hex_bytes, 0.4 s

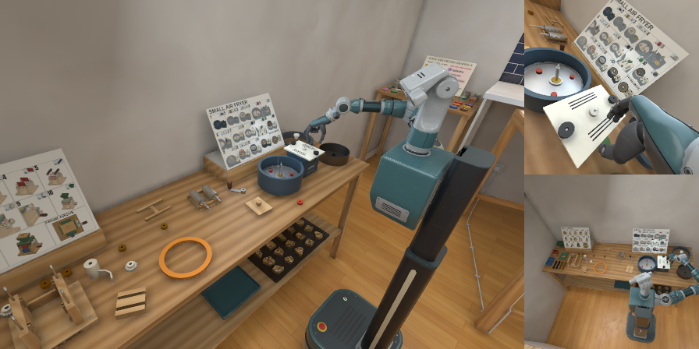R 303 637 1300, -4 100 -8, -95 -1 32, 47, tips 15 16 125, 23 77 126, 6 78 125, -10 40 66, -22 39 59. Base. Camera 815, 3 55 83, 100 -5 0

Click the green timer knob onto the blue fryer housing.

4DA936978798958AF3832800800800800800800800800800800800800800800800800800800
